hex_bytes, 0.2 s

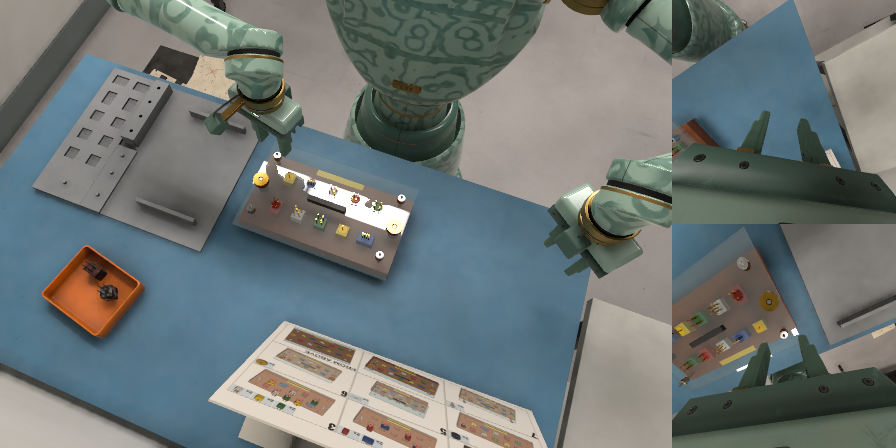R -113 738 465, 0 100 0, -81 0 59, 40. L 332 708 248, 0 100 1, 47 1 -88, 40. Base. Camera 1671, -1 92 39, 100 1 0

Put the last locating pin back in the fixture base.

8608D665E800800800A27800800800800800800A3C800800800
